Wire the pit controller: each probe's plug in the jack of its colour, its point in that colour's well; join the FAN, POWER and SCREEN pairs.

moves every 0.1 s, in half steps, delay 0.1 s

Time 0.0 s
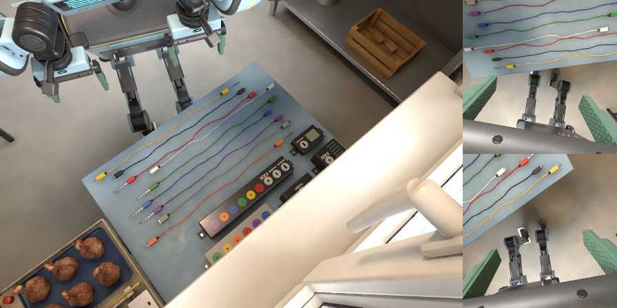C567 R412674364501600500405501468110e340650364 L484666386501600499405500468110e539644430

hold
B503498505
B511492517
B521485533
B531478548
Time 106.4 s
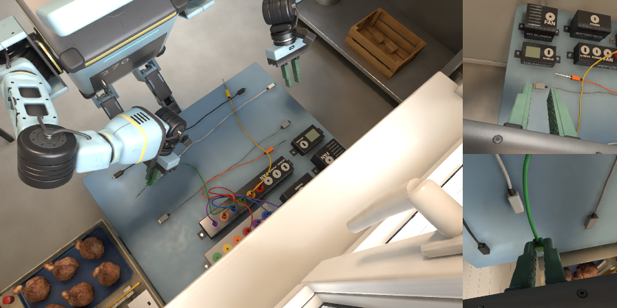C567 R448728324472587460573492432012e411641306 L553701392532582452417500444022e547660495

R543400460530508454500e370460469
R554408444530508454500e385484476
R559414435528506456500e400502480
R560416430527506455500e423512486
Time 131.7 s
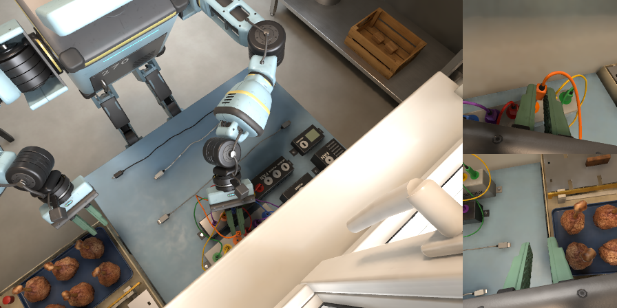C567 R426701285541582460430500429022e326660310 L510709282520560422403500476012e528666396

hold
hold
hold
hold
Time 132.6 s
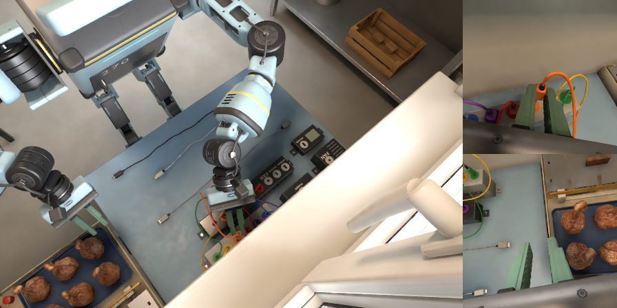C567 R425701285541582460430500429022e326660310 L510709282520560423403500476012e528666396

L502508488
L500508490
hold
hold
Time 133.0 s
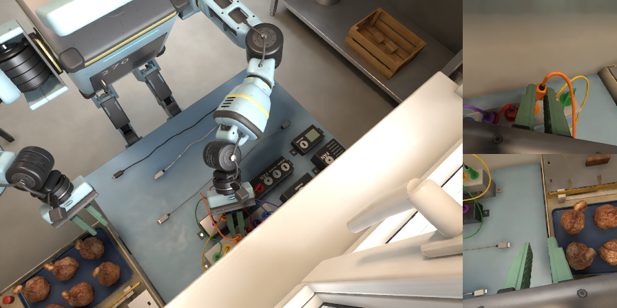C567 R425701285541582460430500429022e326660310 L510711281520560423403500475012e527667395

L500500500
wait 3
L500506500
L499512502
L499516502
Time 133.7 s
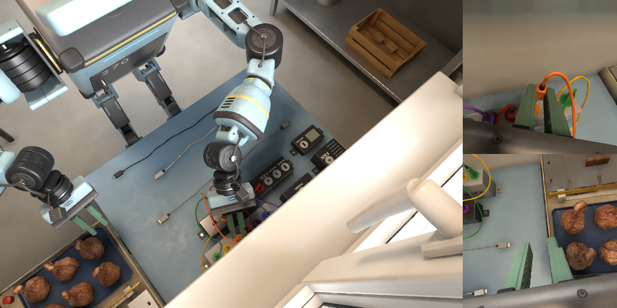C567 R425701285541582460430500429022e326660310 L510712281520560423403500476012e527668395

L502516501
L502514501
L501506498499498502500
hold
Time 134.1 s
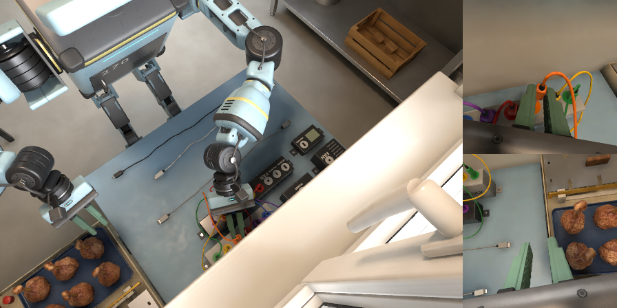C567 R426701285541582460430500429022e326660310 L510714281520560423403500475012e527669395

hold
hold
hold
L498520499
L500542500e495518496
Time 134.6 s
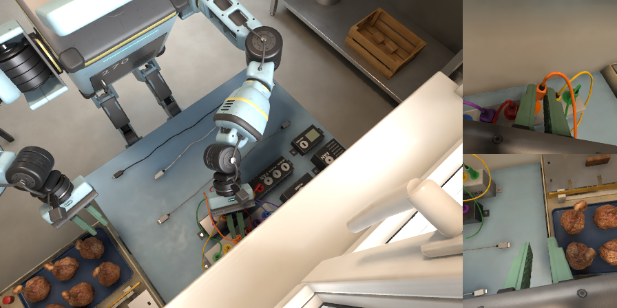C567 R425701285541582460430500429022e326660310 L510714281520560423403500475012e526670395

L500554500
L500558500
L500566500
L501568498
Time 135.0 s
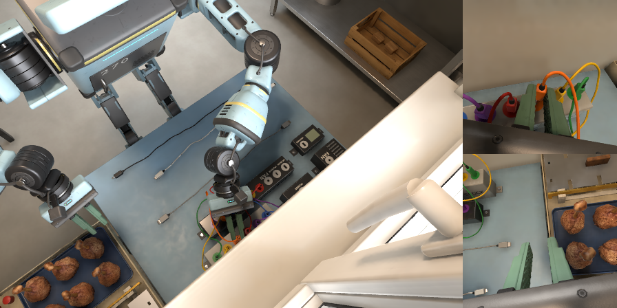C567 R425701285541582460430500429022e326659310 L510723281521557421403500475012e526676395

L500552500
hold
L500522500
L498514499
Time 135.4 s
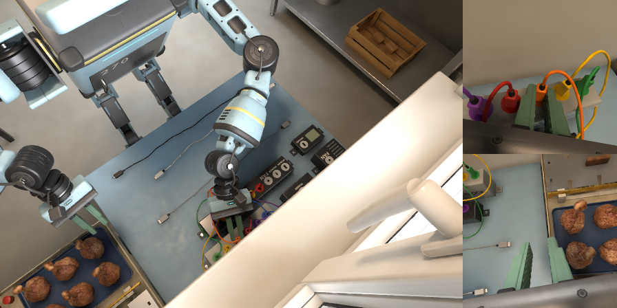C567 R425701285541582460430500429022e326660310 L510726281521557420403500475012e526678395

L498504499
L498498499
L498496499
hold
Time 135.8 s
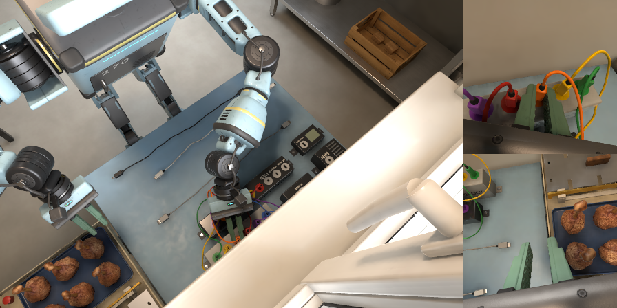C567 R426701285541582460430500429022e326660310 L510726281520559422403500475012e526677395

hold
L498496499503502500510
hold
hold
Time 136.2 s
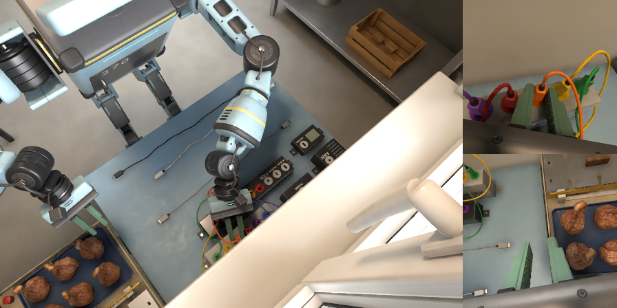C567 R425701285541582460430500429022e326659310 L510725281520559422403500476022e525676395

L500500500
hold
hold
hold
L495486519e515484510
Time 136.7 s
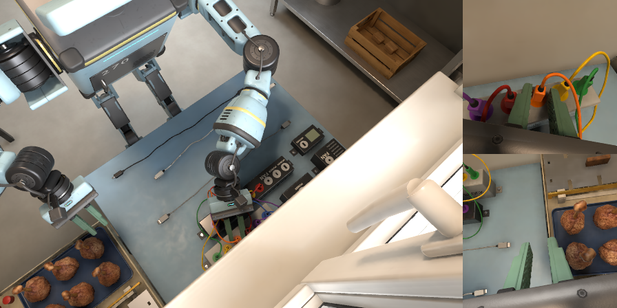C567 R425701285541582460430500429022e326660310 L510725281520560422403500476022e525676395

L491472539e531474523
L488464552e536472529
L481464557506502499500
L469468570521508494500
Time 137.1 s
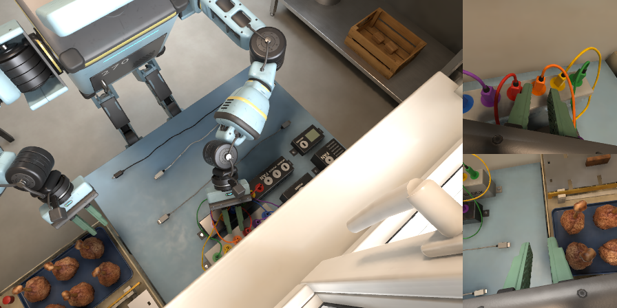C567 R426701285541582460430500429022e326660310 L508719289520560422403500476022e532670401

L456474585537518489500
L452478603550524484500e505424512
L453482617556528482500e500422510
Re501504498 L468496627559528481500e502436517
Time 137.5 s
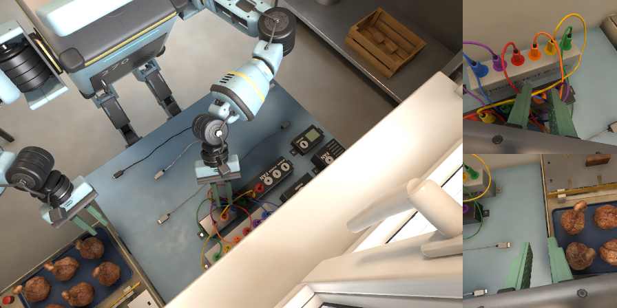C567 R425701285541582460430500429022e326660310 L497713312517581444402517495022e535655404

L488510635559530481500e505454519
L505520636559530481500e511466525
L518528636559528481500e511478522
L522528634558526483500e510488519
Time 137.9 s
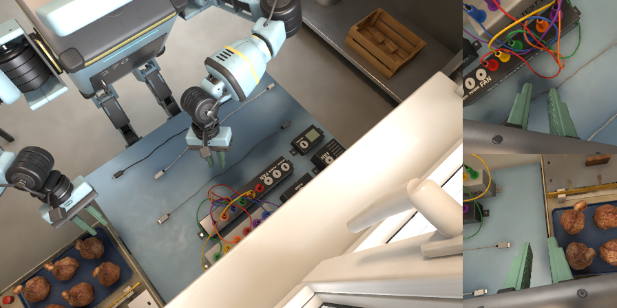C567 R425701285541582460430500429022e326660310 L497716338520594473406526522022e537647410

L523528633558526483500e507492514
L523528633558528483500e504494508
L525524634556528482500e504494508
L526524632556526482500e500498503
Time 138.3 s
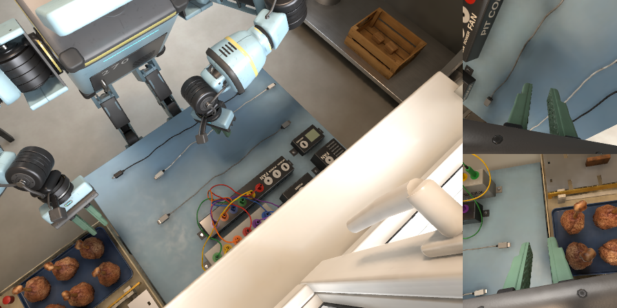C567 R425701285541582460430500429022e326660310 L502722367532595508417523551022e539645413

Re499496502 L526522630556526482500
L524522626556526482500
L522528619554524482500
L515542595540518489500
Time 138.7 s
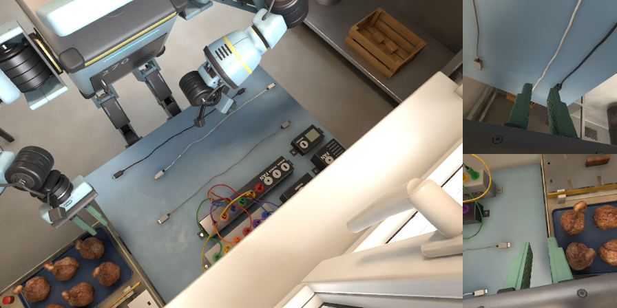C567 R425701285541582460430500429022e326659310 L507727395548579536431509572022e538648411

L507548568524510493500
L500548544511504496500
L498542527
L497524513
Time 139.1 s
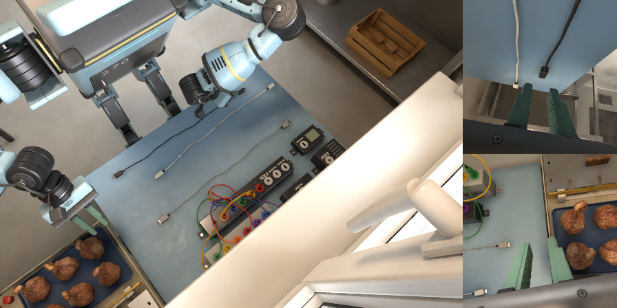C567 R425701285541582460430500429022e326659310 L509738409555571545437500578022e538657409

L499508504
hold
hold
L512510507
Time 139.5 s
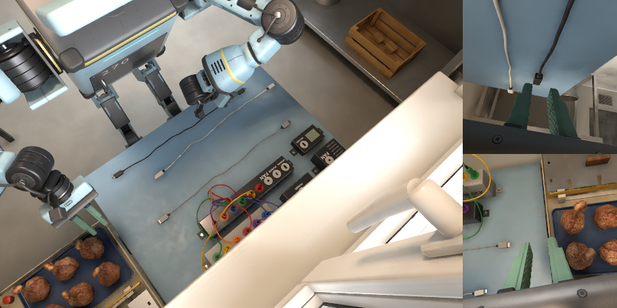C567 R425701285541582460430500429022e326659310 L508739409555571545437500578022e538658409

L524520515500502500500
L529526518
L528526520
L521524515
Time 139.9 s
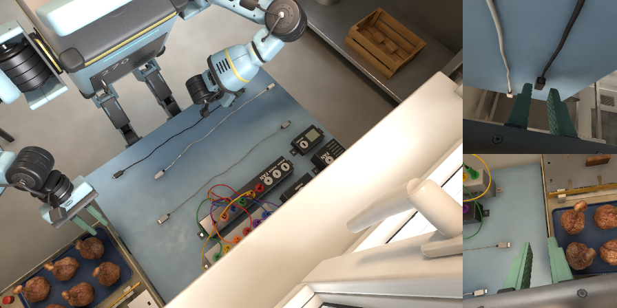C567 R426701285541582460430500429022e326659310 L514744413555571544437500578022e542660413

L515520510
L506512505
L502504501
L500502500
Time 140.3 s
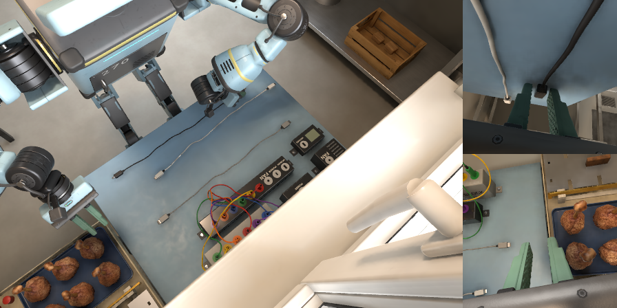C567 R425701285541582460430500429022e326659310 L516747414555571544438500578022e543662414

hold
hold
L500502500500500500478
hold
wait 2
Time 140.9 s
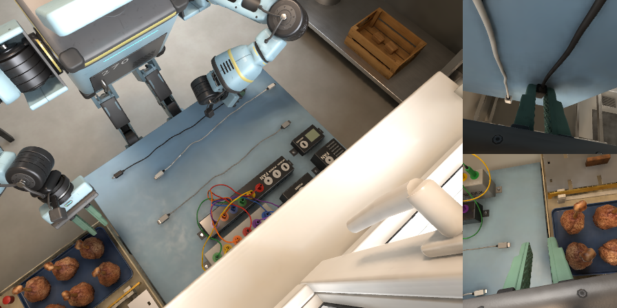C567 R425701285541582460430500429022e326659310 L516747414556570544438501578012e543662414

L501492498495500506500
L501474493486496514500
L504452480474492520500
L508438465463490529500e536434610
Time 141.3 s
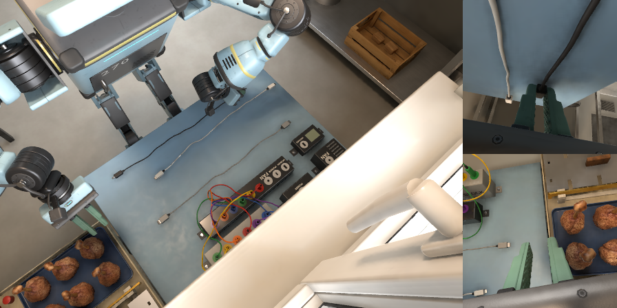C567 R426701285541582460430500429022e326659310 L516743413550577539436502577012e547655424

L511438442455486536500e537442631
L513444418450484542500e527472628
L517454397447486542500e519498606
L520468384447486542500e513518575
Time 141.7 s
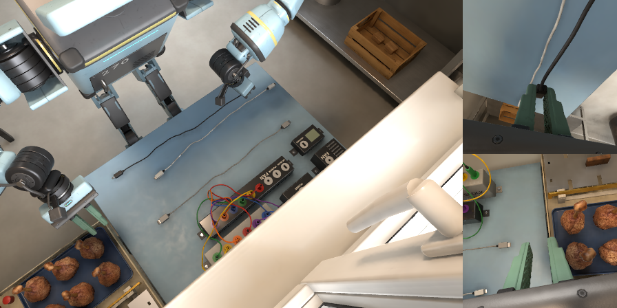C567 R425701285541582460430500429022e326659310 L519730398522597512427508568012e553648450

L521476380449484541500e509526549
L522476376449484541500e507532529
L522474376449486541500e508538519
L522472376449486541500e508542506
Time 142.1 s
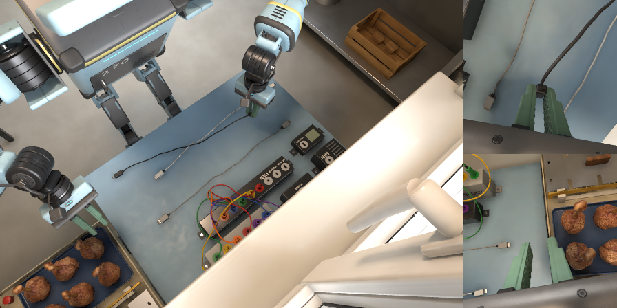C567 R425701285541582460430500429022e326659310 L524723372493597475417508556012e554654457

L523474377449484541500e505544497
L523476377449484541500e504550483
L527490382459488531500e500550459
L531510393480494515500e495540431
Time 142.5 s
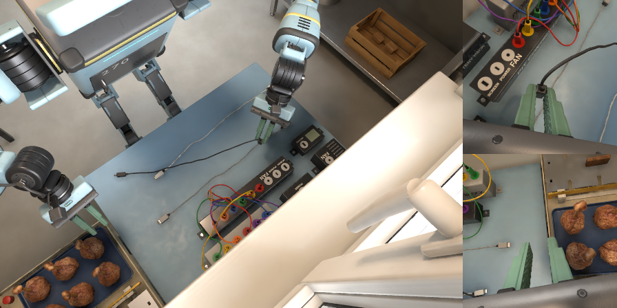C567 R425701285541582460430500429022e326659310 L531717343470573438410501544012e555664453

L525532412e491530423
L514550439
L506554464
L503548484
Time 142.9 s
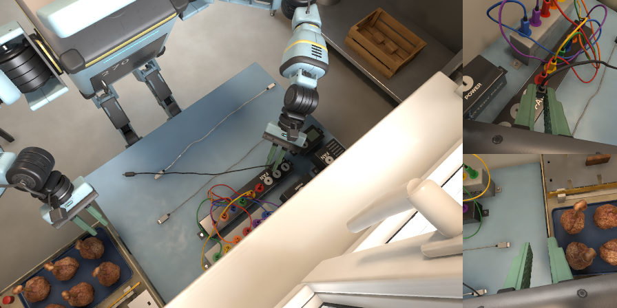C567 R425701284541582460430500429022e326660310 L535724329469571436410500543012e553671440

L498538496
L498518499
hold
L497502500
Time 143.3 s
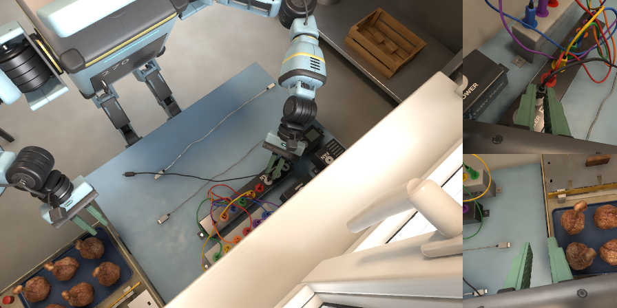C567 R426701285541582460430500429022e326660310 L535730328470571436410500543012e553674439

hold
hold
hold
hold
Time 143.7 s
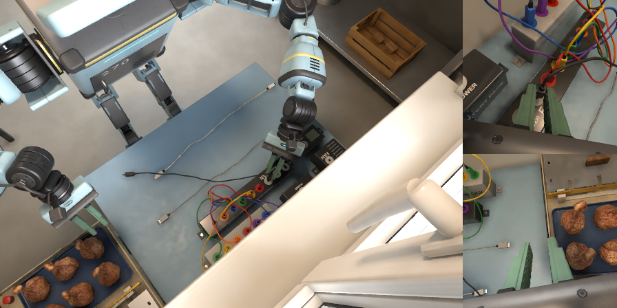C567 R425701285541582460430500429022e326660310 L535730328469571436410500544012e553674439

L500508500
L500514497
L500516497
L501514498
L502518501
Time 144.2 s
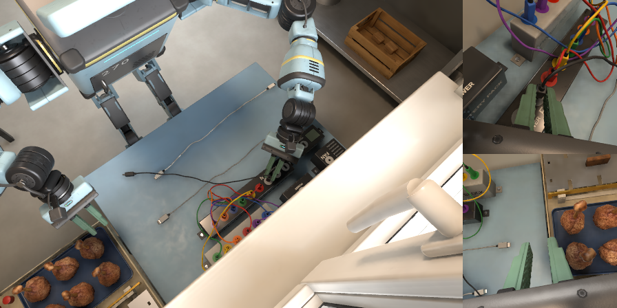C567 R425701285541582460430500429022e326660310 L535733327469571436410500544012e553675438

L500526500
L500534500e497510495
L500540500
L498536499
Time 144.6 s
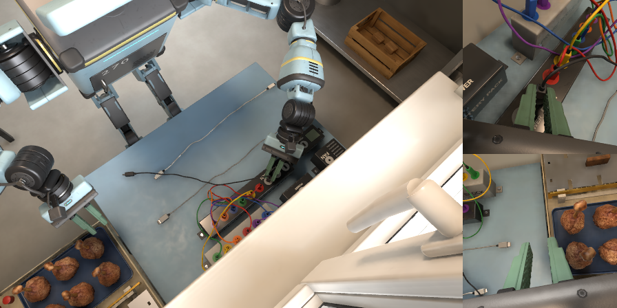C567 R425701285541582460430500429022e326660310 L535735328469569435410501543012e552677438

L498532499
L498524499
L498516499
L498506499
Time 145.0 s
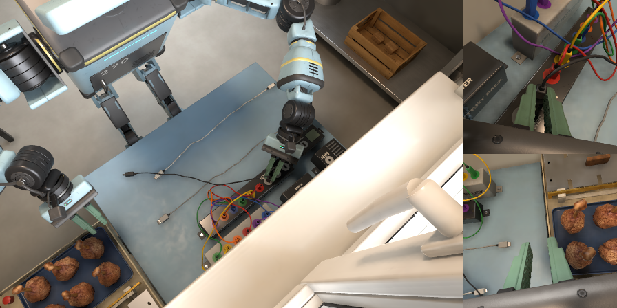C567 R425701285541582460430500429022e326660310 L535735328469569435410500543012e552677438

L498500499
L498498499
hold
hold
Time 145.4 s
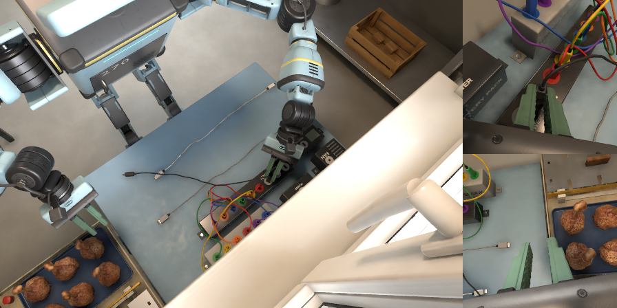C567 R426701285541582460430500429022e326660310 L535735328469571436410500543012e552676438

L498510499
L498522499
L500532500
L500542500
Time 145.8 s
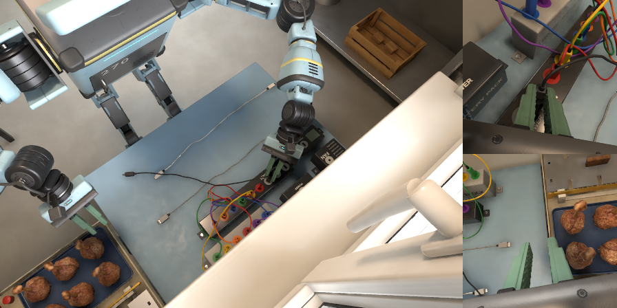C567 R425701285541582460430500429022e326660310 L535735328469569435410501543012e552677438

L500546500
L498544499
L498534499
L498522499e498492490
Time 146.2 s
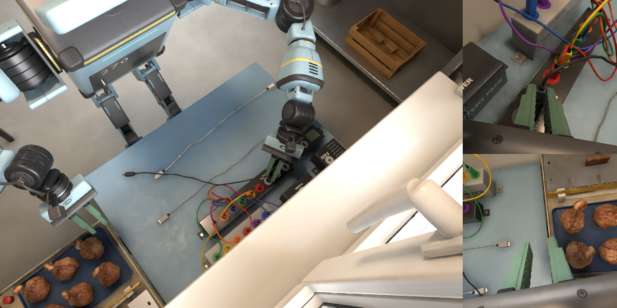C567 R425701285541582460430500429022e326660310 L535735328469569434410501543012e552678439

L498510499
L498500499
L498498499
hold
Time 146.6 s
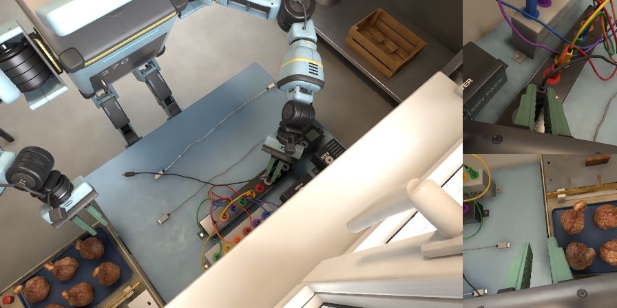C567 R425701284541582460430500429022e326659310 L535735327470571436410500543012e552676438

hold
hold
L497498500499500502510
hold
hold
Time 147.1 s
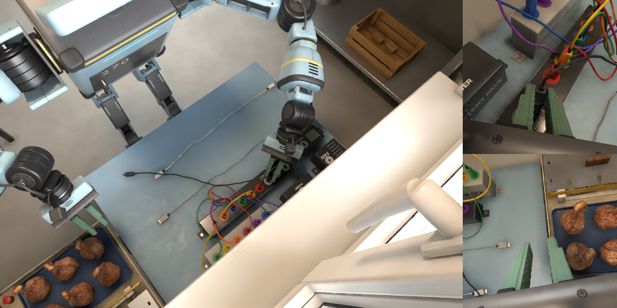C567 R425701285541582460430500429022e326659310 L535735327469570436410500544022e552676438

hold
hold
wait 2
L507486514
L513470529501500498500
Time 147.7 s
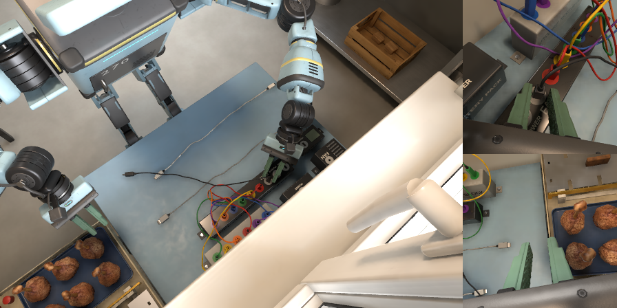C567 R425701285541582460430500429022e326659310 L535734328469570436410500544022e553675439

L508462540507502495500
L494464552513504490500
L471466564528508479500e505432519
L454472578541514469500e497414500
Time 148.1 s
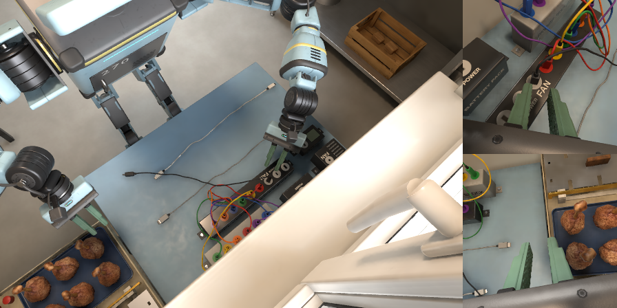C567 R426701285541582460430500429022e326660310 L535726338472577442411502545022e554665446

Re500498500 L454478594547516461500e491414492
L468486605551516457500e488426490
L488504619554516456500e486442486
L505512623553516458500e488452493
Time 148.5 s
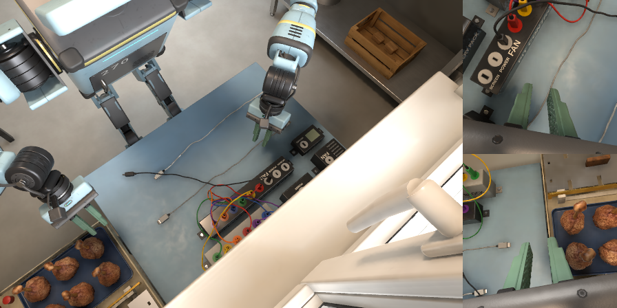C567 R425701285541582460430500429022e326660310 L527723359494597475418510557022e552649445

L514516625553516458500e487462487
L518518626554516459500e488470483
L521516626554516459500e492488481
L521514623553516458500e496508476
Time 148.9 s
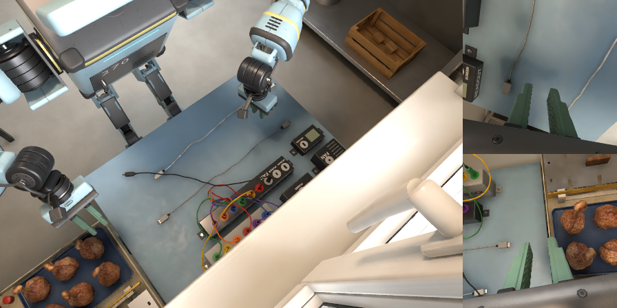C567 R425701285541582460430500429022e326660310 L530726386524596512429509570022e550643443

L520518617553516458500
L519520603547514461500
L516532578536510472500
L514546553521506484500
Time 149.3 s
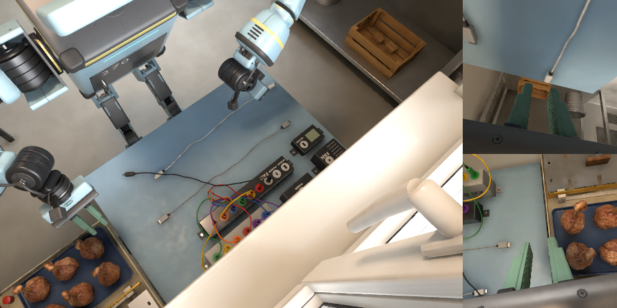C567 R425701285541582460430500429022e326660310 L534730410553576539438502579022e550647436

L511548530
L507540514
L502522504
hold
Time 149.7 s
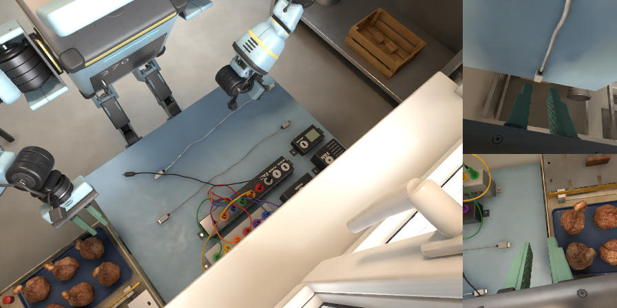C567 R426701285541582460430500429022e326660310 L536739415556571542440500580022e550653434

L500500500
hold
L502502501
L512510507
L523520513500502500500
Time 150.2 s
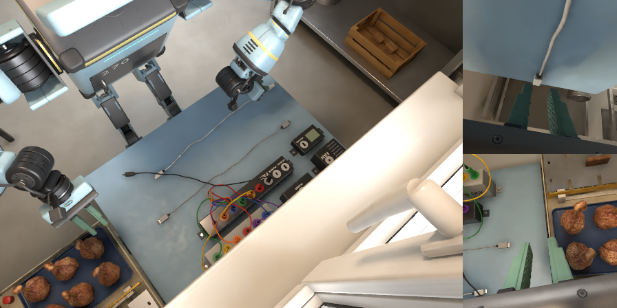C567 R425701285541582460430500429022e326660310 L537740416556571542440500580022e551653435

L527524517e511518525
L527524517e512530536
L523522513e512528533
L515520510e506526521
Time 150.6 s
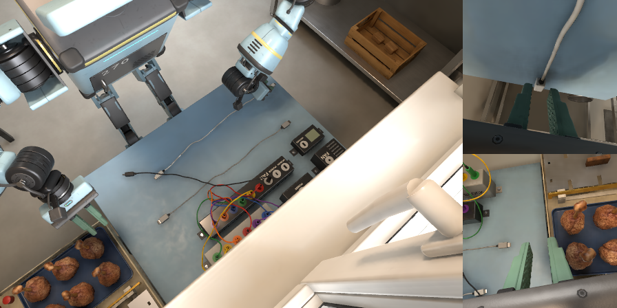C567 R426701285541582460430500429022e326660310 L543745419557571542440500580022e553658442

L506512505e504520514
L502504501500502500500e504516514
hold
hold
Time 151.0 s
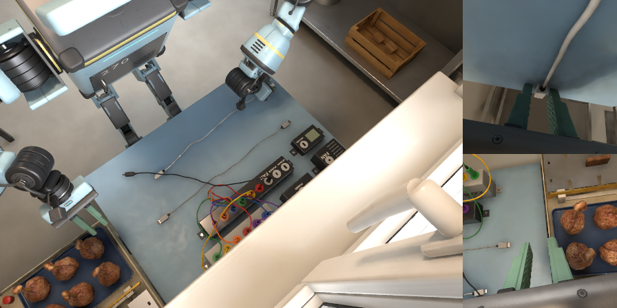C567 R425701285541582460430500429022e326660310 L544747420557571541441500581022e554662444

hold
hold
L500500500500500500478
hold
hold
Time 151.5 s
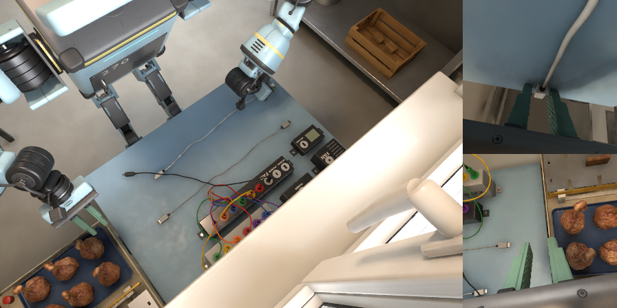C567 R425701285541582460430500429022e326660310 L544747420557571541441500581013e554662444

hold
L498490499496500505500
L497472497489498514500
L495452488480498528500e508476592
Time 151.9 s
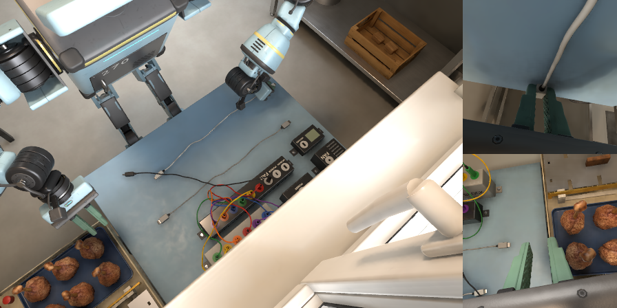C567 R426701284541582460430500429022e326660310 L544745420555573540441500581012e554659449

L492436472471498538500e501482615
L491436448463498548500
L489444421460498552500
L490456396457498553500
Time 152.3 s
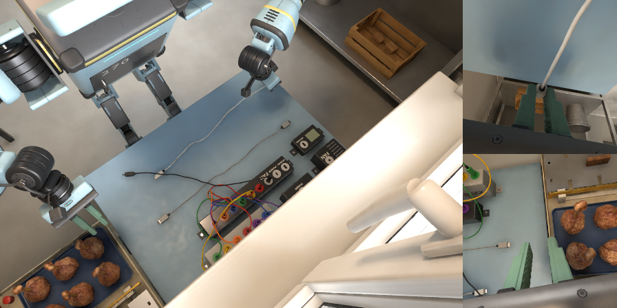C567 R425701285541582460430500429022e326660310 L542732412529594521439501580012e554656470

L492468380458498551500
L492478374461496551500e503502477
L492478374461496551500
L493476373459498549500
